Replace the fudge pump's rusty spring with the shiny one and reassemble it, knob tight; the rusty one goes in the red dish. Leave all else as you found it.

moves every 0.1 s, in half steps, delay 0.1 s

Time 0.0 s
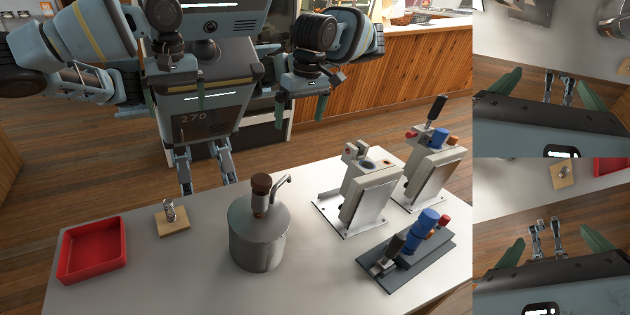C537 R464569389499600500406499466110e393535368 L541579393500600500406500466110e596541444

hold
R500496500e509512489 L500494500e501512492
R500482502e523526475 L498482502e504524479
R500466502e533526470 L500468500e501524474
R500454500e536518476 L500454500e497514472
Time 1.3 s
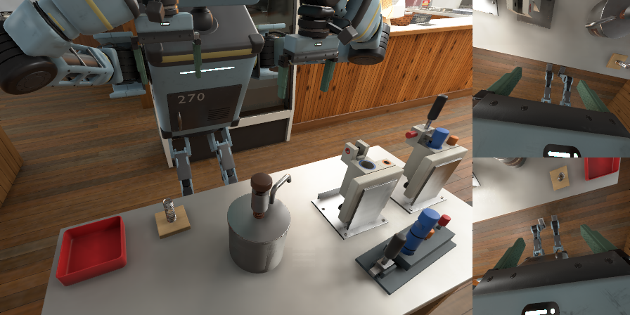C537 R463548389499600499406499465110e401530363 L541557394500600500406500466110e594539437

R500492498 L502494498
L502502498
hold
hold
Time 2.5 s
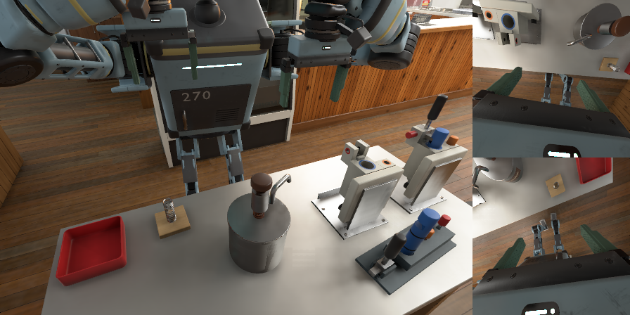C537 R462546380499600500403499477110e397526363 L540556375500600500403500477110e598535413

B516508478
hold
hold
hold
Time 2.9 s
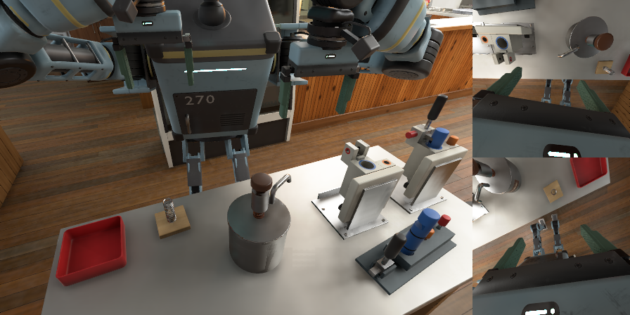C537 R461546373499600500401499485110e394526362 L538556362500600500401500485110e599535395

hold
hold
hold
hold
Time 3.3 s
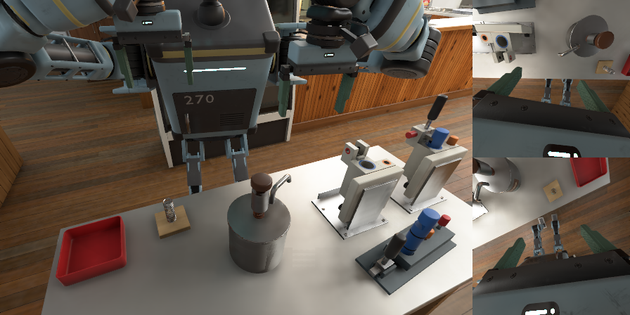C537 R461546374499600500401499485110e394526362 L538556363500600500401500485110e599535396

R477516494500504500490e465498514 L485508488500500500493e491488493
R454536485500508500473e429496530 L468518469500500500481e478480486
R431550478500510498500e405500547 L448526453e466466480
R418558473500512498474e396508556 L439530444500500500486e453458479
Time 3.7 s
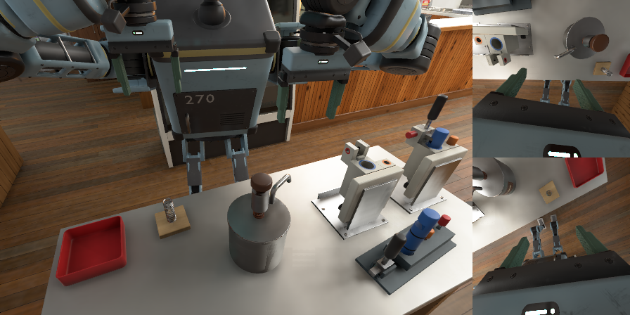C537 R455551372499600500401499488086e387526365 L533558359500600500401500485091e597533395

R415562473500512500500e404528555 L437532441e445460474
R421562475500512500489e419542549 L437532439498500500489e438480467
R435552477500510500500 L437534439e433500461
R452536483500508500500 L439532442498500500494
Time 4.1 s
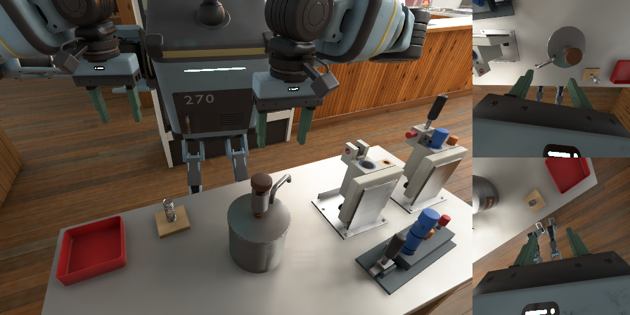C537 R437565366500600500400500497058e366532376 L519565346500600500401500485068e585526389

R473518491 L453526455
R492506497 L466518470
L482510484
hold
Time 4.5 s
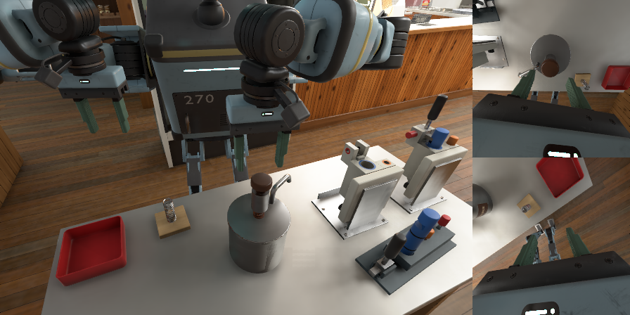C537 R432568365500600500400500500058e360536381 L510570338500600500401500485062e573528382

hold
hold
L508514497
L513530494500500500495
L512540497
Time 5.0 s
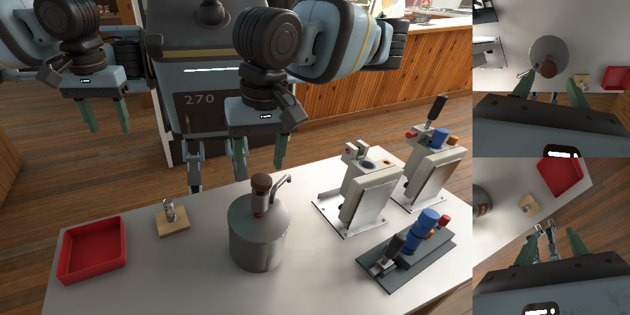C537 R432568365500600500400500500058e360536381 L510572337500600500401500485062e572529382

L506540499500500500497
L502538500500500500500
L500532500
L500518500
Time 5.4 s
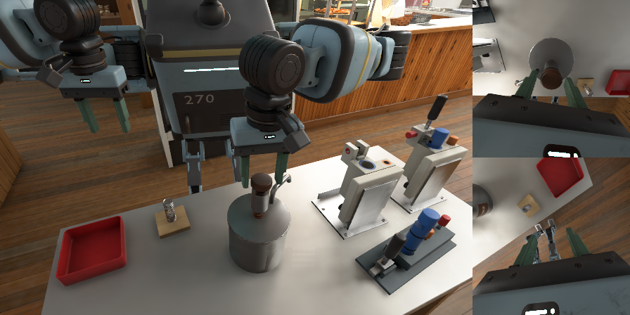C537 R432568365500600500400500500058e360536381 L512580336500600500401500485054e574534381

hold
hold
L500500500500500500460
L500500500500500500460
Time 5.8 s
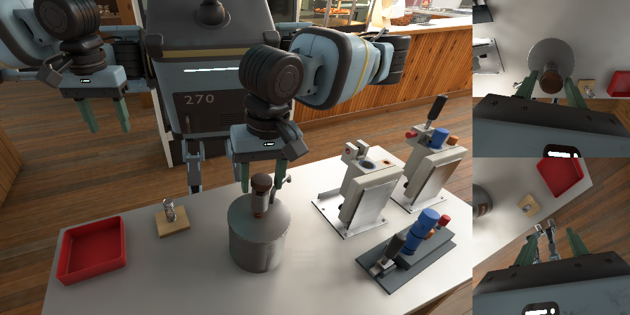C537 R432568365500600500400500500058e360536381 L512582336500600500401500485054e575535381

L500500500500500500460
L500500500500500500490
L500500500500500500490
L500500500500500500490
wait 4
L500504500
L500506500500492500500
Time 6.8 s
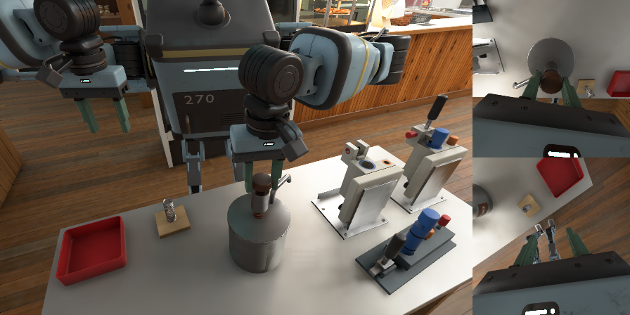C537 R432568365500600500400500500058e360536381 L512582336500600500401500485039e575535381

L500506500500454500500
L500506500500412500500e500490500
L500506500500394500500
L500506500500390500500
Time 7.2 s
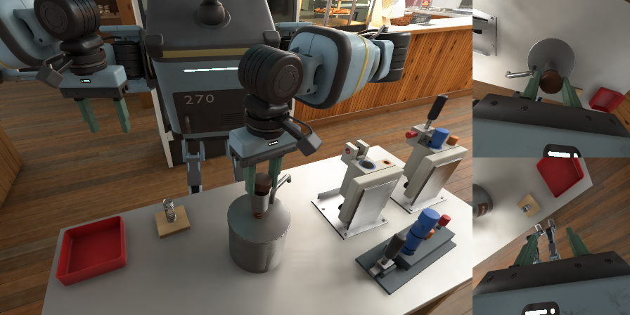C537 R432568365500600500400500500058e360536381 L512582336500600500411500455039e574534381

L500506500500390500500
L500506500500390500500e500488504
L500506498500390502500
L500506498498390500500
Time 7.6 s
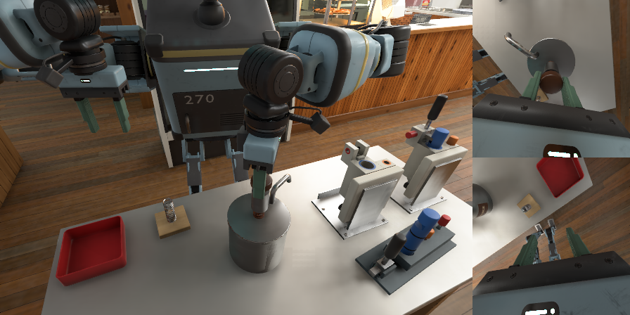C537 R432568365500600500400500500058e360536381 L512582337500600500482500402039e574531382

L500506498498390500500e496484502
L500506498498390500500
L500506498498390500500
L500506498498390500500
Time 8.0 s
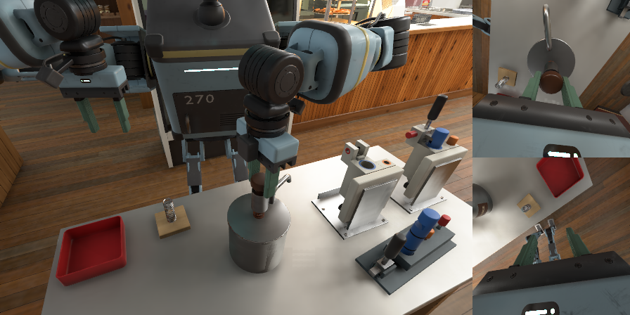C537 R432568365500600500400500500058e360536381 L512582337500600501559501419039e574528383

L500506498498390500500e496482504
L500506498498390500500
L500506498500390500500
L502506498500390500500
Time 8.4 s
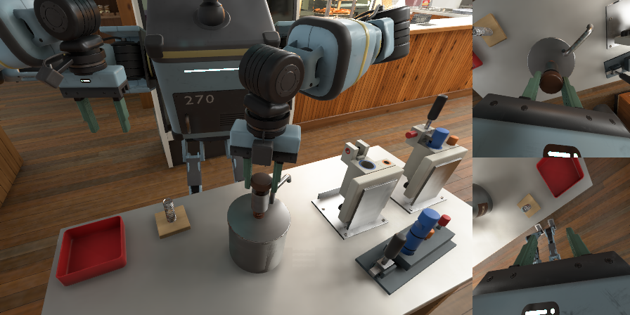C537 R432568365500600500400500500058e360536381 L512582337499600500599501488039e573525384

L502506498500390500500
L502506496500390500500e492480505
L502506496500390500500
L502506496500390500500
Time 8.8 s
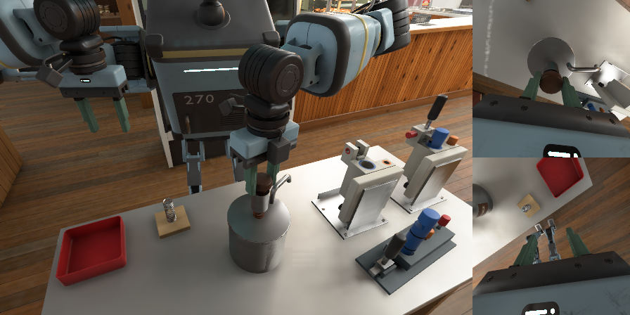C537 R432568365500600500400500500058e360536381 L512582337500600500583500556039e572521384

L502506498500390500500
L502506498498390500500e489474507
L502504498498390500500
L502504498498398500500
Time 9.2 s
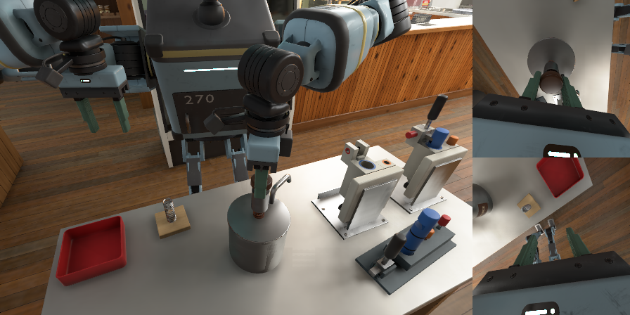C537 R432568365500600500400500500058e360536381 L511582337500600500516500599039e570516386

L502504498498436500500
L502504498500476500500
hold
hold
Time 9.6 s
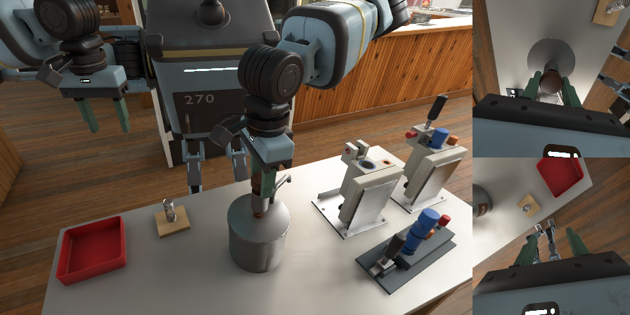C537 R432568365500600500400500500058e360536381 L511583337500600501468499595039e569513387

L502506498498498500510
L502504498498498500508
hold
hold
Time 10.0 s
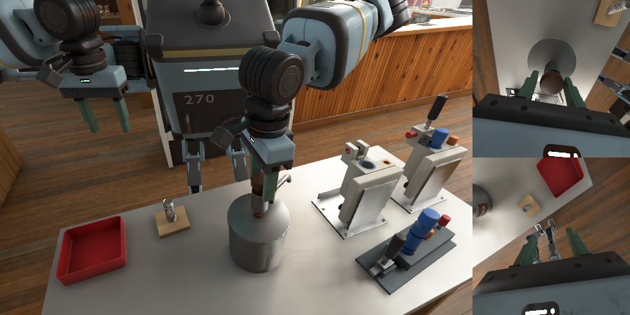C537 R432568365500600500400500500058e360536381 L512583336500600500467500594049e569513387

L500500500500508500500
L500500500500546498500
L500502500500584498500
L500502500502602500500
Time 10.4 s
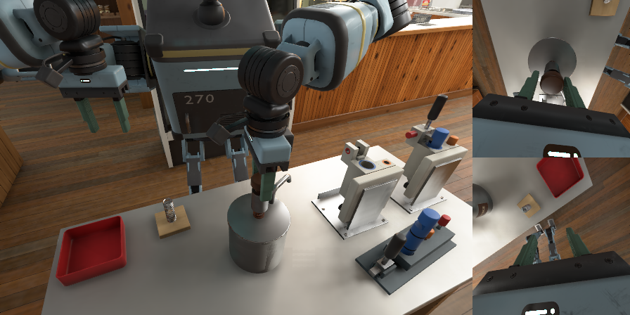C537 R432568365500600500400500500058e360536381 L512583336500600500490500599047e569514386

L500500500502606500500
L500500500500606500500
L500502500500606500500e506512497
L500502500500606498500
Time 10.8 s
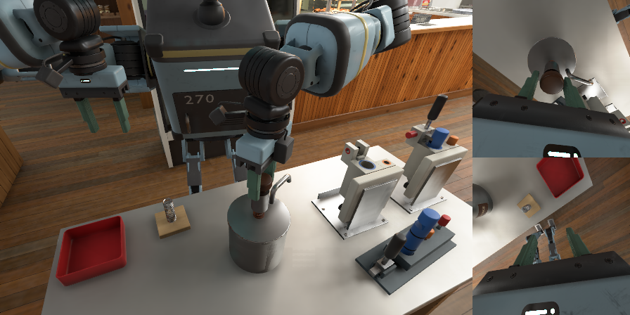C537 R432568365500600500400500500058e360536381 L512583336500600500556500583047e572520385

L498500500500606498500
L500500500500606500500
L502500500500608500500
L500502502500608500500
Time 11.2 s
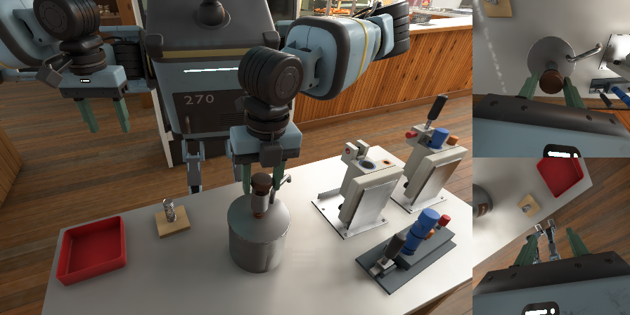C537 R432568365500600500400500500058e360536381 L512583336500600500600500508047e573523384

L498500502500606500500
L500500500500606500500
L502500498502606498500
L500502500502606498500e500508498
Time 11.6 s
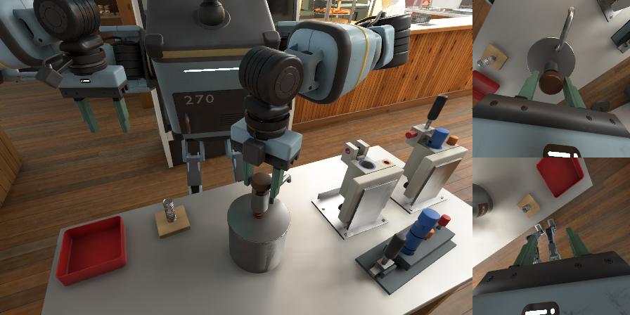C537 R432568365500600500400500500058e360536381 L512583336500600500575500433047e574527383

L498500500500606500500
L500500500500606500500
L502502500500606500500
L500500500500608500500
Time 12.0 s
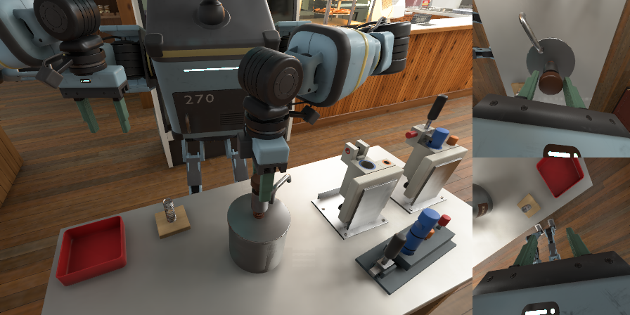C537 R432568365500600500400500500058e360536381 L512583336500600500504500400047e574530382

L500502500502608500500
L498500500502606500500
L500500500500606500500e502508498
L500500500500606500500
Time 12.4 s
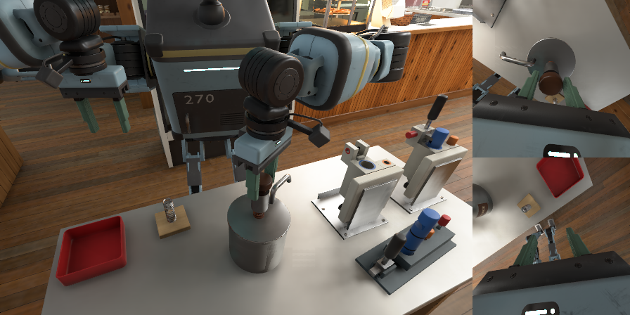C537 R432568365500600500400500500058e360536381 L512583336500600500431500428047e574534381

L500500500500606500500
L500500500500606500500
L500500500500600498500
L500500500500562498500e498496500
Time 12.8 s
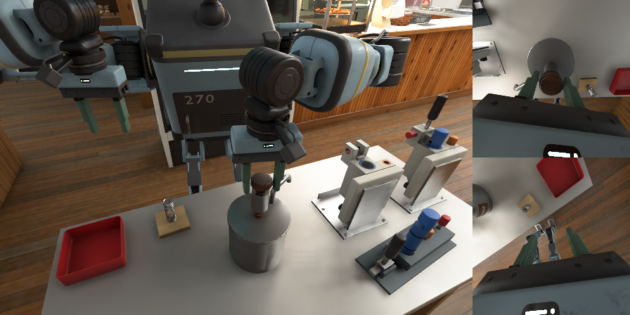C537 R432568365500600500400500500058e360536381 L512583336500600500400500499047e575536381

L500500500500522500500
L500500500
L500502502500500500460
L500500500500500500460
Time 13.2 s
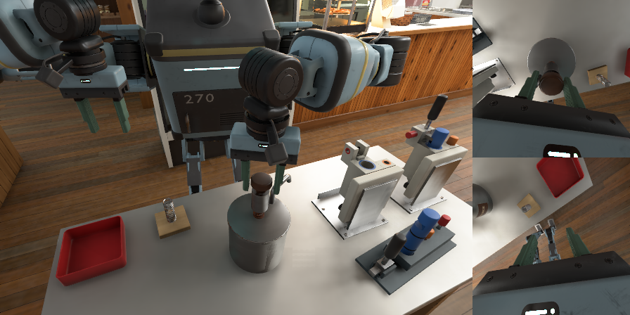C537 R432568365500600500400500500058e360535381 L512583336500600500402500517047e575535381

L500500500500498500460
L500500500500498500490
L500500500500492500490
L500500500500456500490
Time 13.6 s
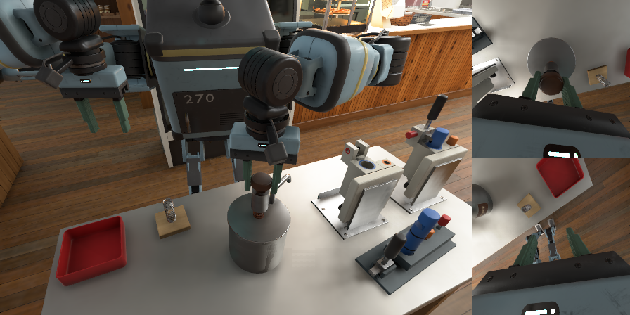C537 R432568365500600500400500500058e360535381 L512583337500600500401500516040e575535381

L500500500500416500500
L500500498500398500500
L500500498500394500500
L500500498498392500500e502488502
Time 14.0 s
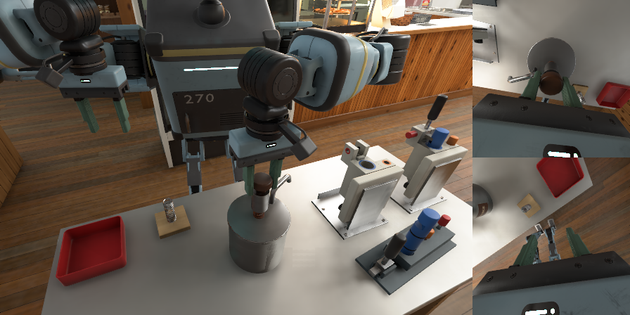C537 R432568365500600500400500500058e360535381 L512583337500600500410500457040e574535381

L500500498498392500500
L500500498498394502500
L500500498498394500500e501482506
R500500500 L500500498498394500500
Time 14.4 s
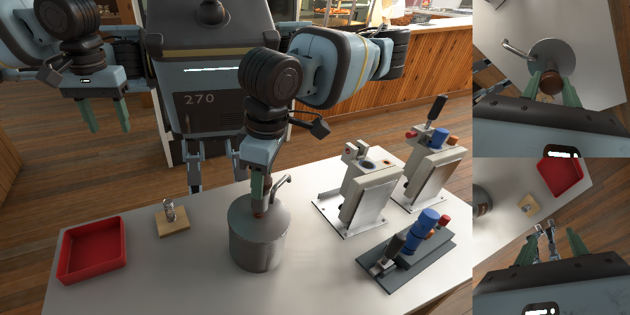C537 R432568365500600500400500500058e360536381 L512583337500600501469501405040e574533382

L500500498498394500500
L500500498498392500500
L500500498498392500500
L502500498498394500500e498482504
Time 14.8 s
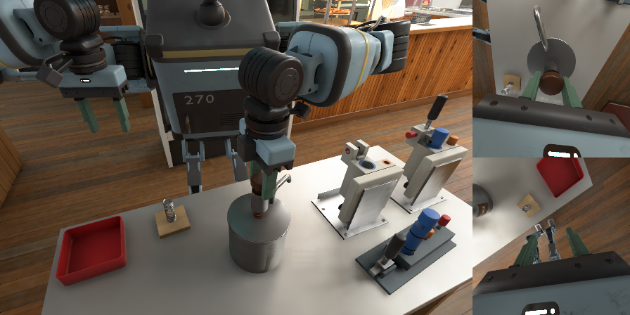C537 R432568365500600500400500500058e360536381 L512583337500600501547501412040e574530382

L502500498498394500500
L502500498498394498500
L500500498498392498500
L500500498498392498500e492478505
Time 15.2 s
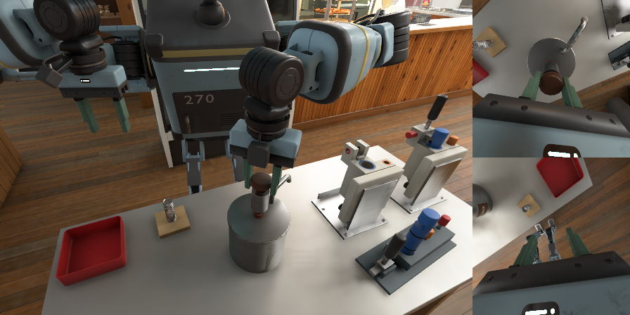C537 R432568365500600500400500500058e360536381 L512583337499600501596501472040e573526383

L502500498498394498500
L502500498498394498500
L502500498500394498500
L502500498500394500500
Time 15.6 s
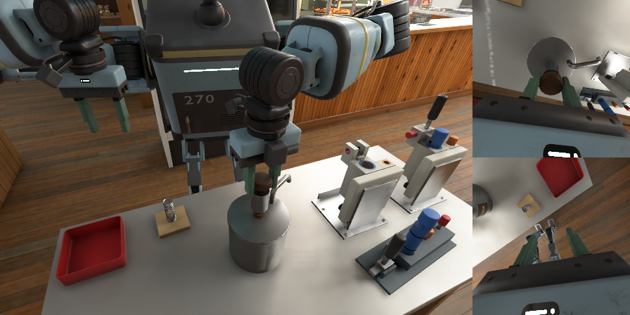C537 R432568365500600500400500500058e360536381 L512583337499600500587500550040e573523384

L502500498500392500500e489472507
L502498498500392498500
L500498498500394500500
L500498498500394500500
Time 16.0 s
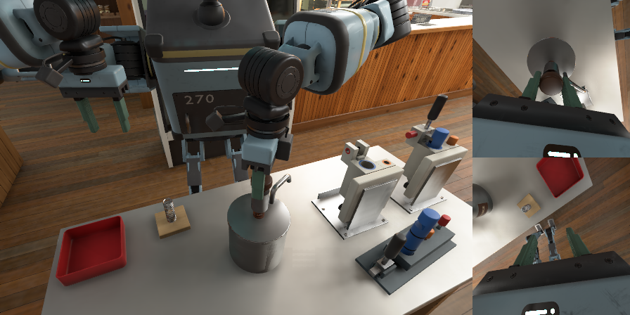C537 R432568365500600500400500500058e360536381 L512583337500600500524500597040e571517385

L500498498500400500500
L502498498500438500500
L502498498500478500500
hold
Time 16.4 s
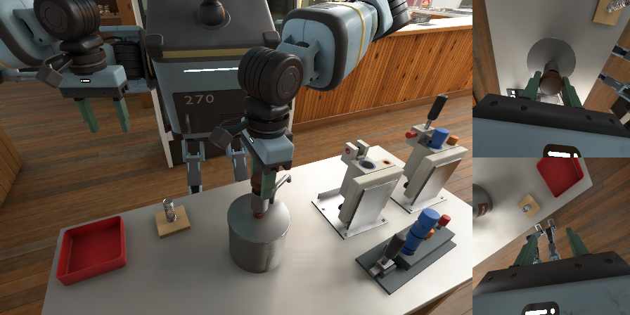C537 R432568365500600500400500500058e360536381 L512583337500600500468500595040e569514387

hold
L500498498500500500510
L500498498500500500508
hold
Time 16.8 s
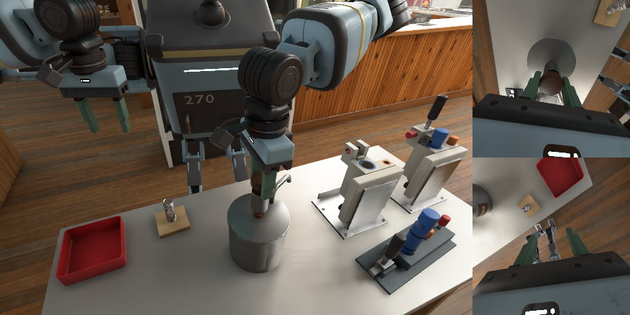C537 R432568365500600500400500500058e360536381 L512583337500600500466500594046e569514387

L500502500500502500500
L500502500500508500500
L500500500500546500500
L500500500500584500500
